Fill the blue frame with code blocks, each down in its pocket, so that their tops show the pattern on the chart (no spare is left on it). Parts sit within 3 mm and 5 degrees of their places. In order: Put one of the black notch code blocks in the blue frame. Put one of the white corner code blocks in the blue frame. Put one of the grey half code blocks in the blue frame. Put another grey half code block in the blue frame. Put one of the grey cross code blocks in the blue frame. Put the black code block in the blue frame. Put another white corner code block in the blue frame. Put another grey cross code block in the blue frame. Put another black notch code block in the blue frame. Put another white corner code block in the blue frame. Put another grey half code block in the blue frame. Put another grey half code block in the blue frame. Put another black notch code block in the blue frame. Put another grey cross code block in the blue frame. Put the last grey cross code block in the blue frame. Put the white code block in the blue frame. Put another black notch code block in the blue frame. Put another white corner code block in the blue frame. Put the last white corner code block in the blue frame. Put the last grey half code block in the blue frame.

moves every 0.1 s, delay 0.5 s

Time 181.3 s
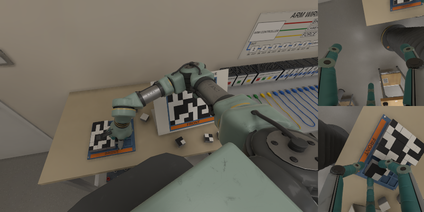C550 R457643322472596497482498598040t500475646i526513646m474513646e537574351 L379563255500600500586500551142t500582647i571459647m429459647e386493185 E469550

R501500500
R502505500501500500500
R502510500
R502515500
R501516500
R500514501501500501500
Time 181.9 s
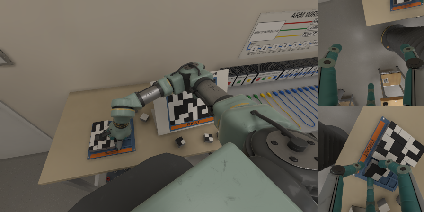C550 R456643322471596496482498598040t500475646i526513646m474513646e537574351 L379563255500600500586500551142t500582647i571459647m429459647e386493185 E469550

R500511501
R500508501
R500505500
R501503500
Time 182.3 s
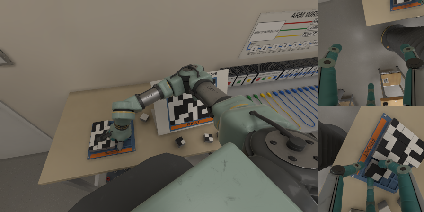C550 R456647322472596497482498598040t500475646i526513646m474513646e537576350 L379563255500600500586500551142t500582647i571459647m429459647e386493185 E469550

R502502499
R502502499
R502501500
R502500499t500499500i496499499m505500499
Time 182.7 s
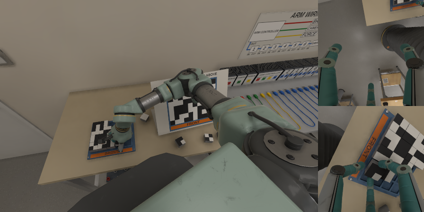C550 R456652322471596498482497598040t500475646i526513646m474513646e537579349 L379563255500600500586500551142t500582647i571459647m429459647e386493185 E469550

Rt500495501i500502500m500502500
R502499498t500488501i506506500m494506500
Rt500489501i507506501m493506500
Ri507505500m494505500
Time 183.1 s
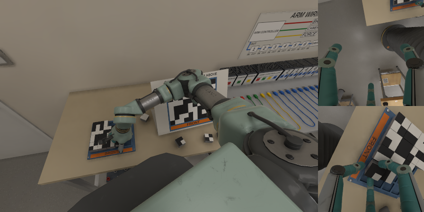C550 R456653322471596498482497598040t500475646i526513646m474513646e536580349 L379563255500600500586500551142t500582647i571459647m429459647e386493185 E469550

Ri503502500m497502500
hold
hold
hold
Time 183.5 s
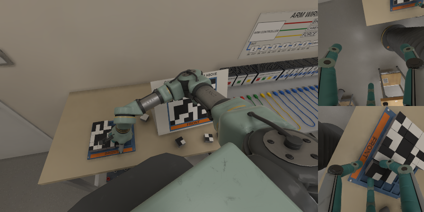C550 R456653322471596498482497598051t500467647i529516646m471516647e537580349 L379563255500600500586500551142t500582647i571459647m429459647e386493185 E469550

hold
hold
R502499500
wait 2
R502494500
R502489500
R502484500
R503482499500501500500
R509482500499504498500
R517484501498507497500
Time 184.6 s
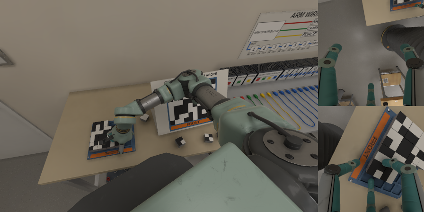C550 R456653322471596498482497598060t500462647i533519646m467519647e537580349 L379563255500600500586500551142t500582647i571459647m429459647e386493185 E469550

R528486502497512495500
R538488503496517493500
R549490504495523491500
R558491505495527490500
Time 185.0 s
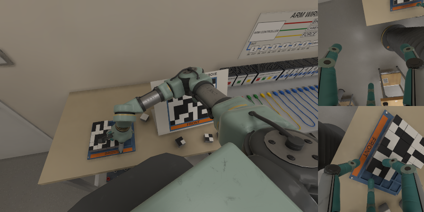C550 R456649322471596498483497598060t500462647i533519646m467519647e537578350 L379563255500600500586500551142t500582647i571459647m429459647e386493185 E469550

R565492506496531489500
R570493506497533488500
R573495506498535487500
R574497506498535488500
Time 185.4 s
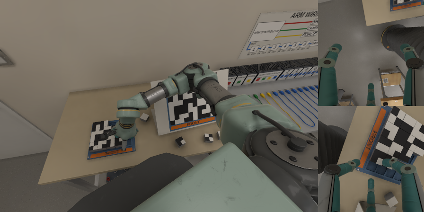C550 R464644323476597498495500600061t500462647i533519646m467519647e542574351 L379563255500600500586500551142t500582647i571459647m429459647e386493185 E469550

R574499507499535491500
R574500507499535495500
R575502506499536497500
R575503506500536499500
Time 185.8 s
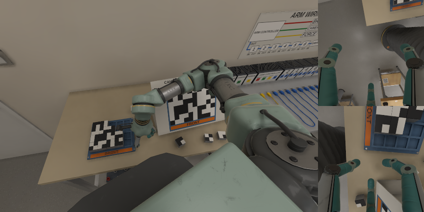C550 R486642325488599500531504595061t500462647i533519646m467519647e557571352 L379563255500600500586500551142t500582647i571459647m429459647e386493185 E469550

R575504506500535499500
R574506506500534500500
R569507506500533500500
R564507505500530500500
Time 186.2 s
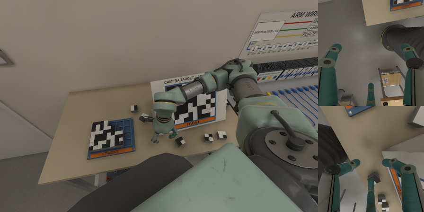C550 R512641327499600500568501574061t500462647i533519646m467519647e578569348 L379563255500600500586500551142t500582647i571459647m429459647e386493185 E469550

R554506505500526499500
R546506504500522499500
R536505503500517500500
R528504502500513500500
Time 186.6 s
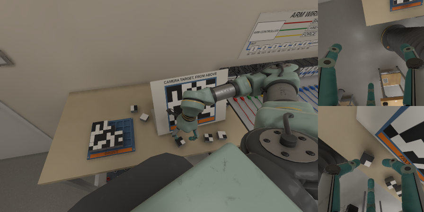C550 R537643329500600500592500539061t500462647i533519646m467519647e605565334 L379562255500600500586500551142t500582647i571459647m429459647e385493185 E469550

R519502501500509500500
R513501500501506500500
R507500499501503500500
R504500499500502500500
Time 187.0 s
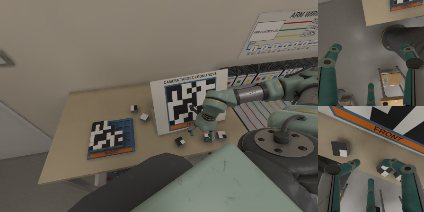C550 R557646331500600500600500506061t500462647i533519646m467519647e619556320 L379562255500600500586500551142t500582647i571459647m429459647e385493186 E469550

hold
hold
hold
hold
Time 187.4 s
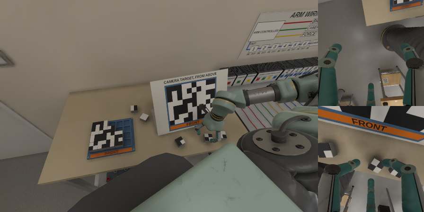C550 R565647332500600500600500493061t500462647i533519646m467519647e623553315 L379563255500600500586500551142t500582647i571459647m429459647e385493186 E469550

hold
hold
R499499498
hold
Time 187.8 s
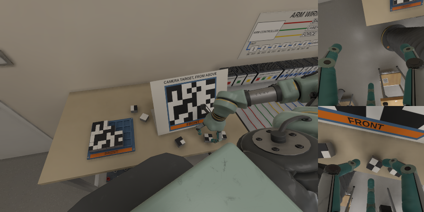C550 R566648332500600500600500491061t500462647i533519646m467519647e624552314 L379563255500600500586500551142t500582647i571459647m429459647e385493186 E469550

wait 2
R500505499
R500511498
R500517498
R500518498t500502500i498499500m502499500
R500515499t500504499i496497499m504497499
R500511499t500503500i498499500m503498500
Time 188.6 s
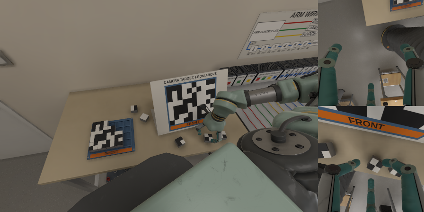C550 R566648332500600500600500491061t500462647i533519646m467519647e624552315 L379563255500600500586500551142t500582647i571459647m429459647e385493186 E469550

R500506499i499499500
R500503499t500504499i496498499m504498499
R501501499t500504500i496498500m504498500
R501500499t500504500
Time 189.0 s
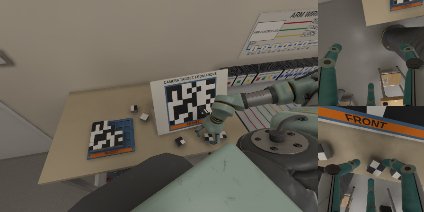C550 R566653332500600500600500491060t500463647i533519646m467519647e622555316 L379563255500600500586500551142t500582647i571459647m429459647e385493186 E469550

R502499499t500503501i497498501m503498501
Rt500504500m504498500
R502496499t500501500i499500500m501500500
R501493499t500503499i496498499m505498499
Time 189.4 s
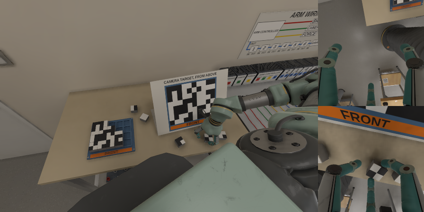C550 R566656332500600500600500491052t500466646i530517646m470517646e621556317 L379563255500600500586500551142t500582647i571459647m429459647e385493186 E469550

R501484499i495498498m505498498
R500475499t500504499i493497498m507497498
R500469499
R500468498
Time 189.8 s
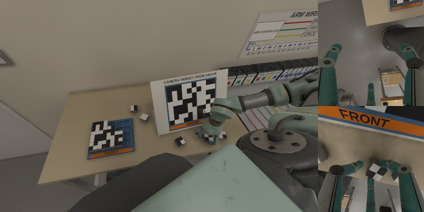C550 R566656332500600500600500491044t500471647i527515647m473515647e622556317 L379563255500600500586500551142t500582647i571459647m429459647e385493186 E469550

R500477498
hold
hold
R500499500
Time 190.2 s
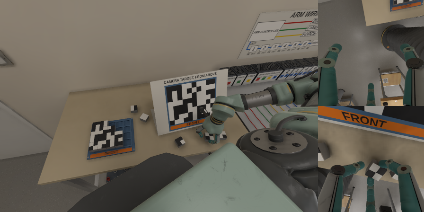C550 R566652332500600500600500491041t500474646i527514646m474513646e623554316 L379563255500600500586500551142t500582647i571459647m429459647e385493186 E469550

hold
hold
hold
R492497499501503500500
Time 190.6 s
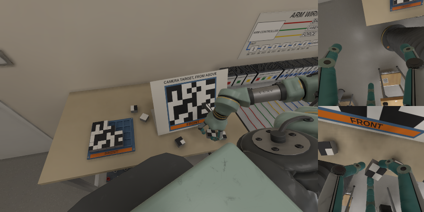C550 R566644332500600500600500491039t500476645i527513646m474513646e625550313 L379563255500600500586500551142t500582647i571459647m429459647e385493186 E469550

R482495500501506500500
R468493500500511500500
R458492499500514500500
R446491497500518500500
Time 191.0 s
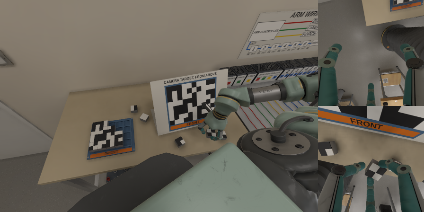C550 R566644332500600500600500491039t500476645i527513646m474513646e625550313 L379563255500600500586500551142t500582647i571459647m429459647e385493186 E469550

R437490494500522500500
R428490491500525500500e440534550
R423492489500527500500
R420493489500528499500
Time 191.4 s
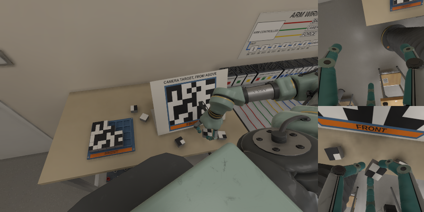C550 R559643332500600500599500483039t500476645i527513646m474513646e622553316 L379562255500600500586500551142t500582647i571459647m429459647e385493186 E469550

R419495489500529500500
R419497491499529503500
R419499493498529508500
R420501497496528511500
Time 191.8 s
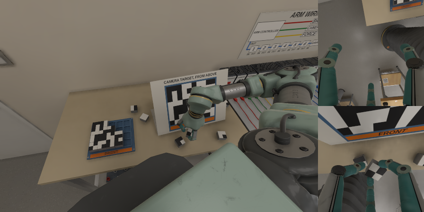C550 R537640330500600500591500457039t500476645i527513646m475513646e609564330 L379562255500600500586500551142t500582647i571459647m429459647e385493186 E469550

R422503502495528512500
R428504510494526512500
R436505516494524511500
R447506521494521510500
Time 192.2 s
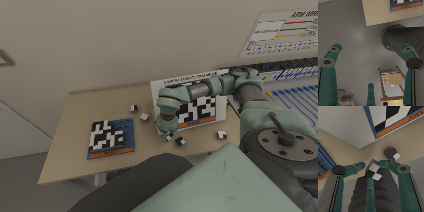C550 R509638327499600500571501429039t500476645i527513646m474513646e581575345 L379562255500600500586500551142t500582647i571459647m429459647e386493185 E469550

R457506523495517508500
R469505522496514506500
R479503519497510505500
R487502514498507504500
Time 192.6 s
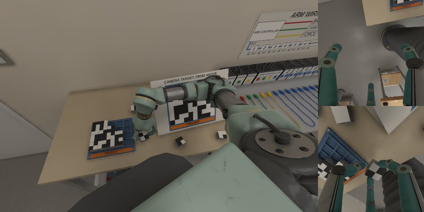C550 R482640329485599496544504410039t500476645i527513646m474513646e561586346 L379562255500600500586500551142t500582647i571459647m429459647e386493185 E469550

R492501509499504503500
R496500505500503502500
R499499503
hold
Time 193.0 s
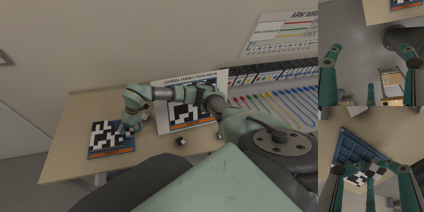C550 R466642337475597494524500403039t500476645i527513646m475513646e552592344 L379562255500600500586500551142t500582647i571459647m429459647e386493185 E469550

R501499500500500500500
hold
hold
hold
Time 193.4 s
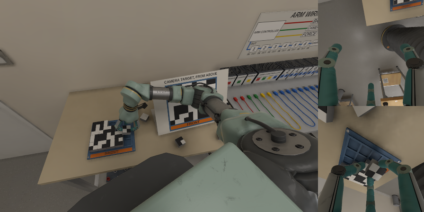C550 R463643340472596494518499402039t500476645i527513646m475513646e550594343 L379562255500600500586500551142t500582647i571459647m429459647e386493185 E469550

hold
R502498500
hold
R503498500
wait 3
R501505500
R501511500500501500500
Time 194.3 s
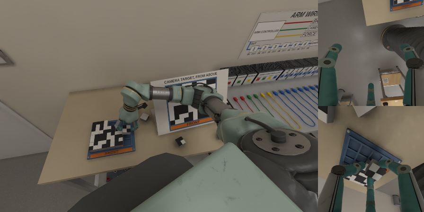C550 R463643341472596494518499402039t500476645i527513646m475513646e550594343 L379562255500600500586500551142t500582647i571459647m429459647e386493185 E469550

R501516499
R501516499
R500515499
R500512499
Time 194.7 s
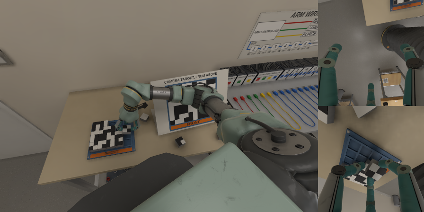C550 R463643341472596494518499402039t500476645i527513646m475513646e550594343 L379562255500600500586500551142t500582647i571459647m429459647e386493185 E469550

R500507499
R500504499
R501503500
R501503500
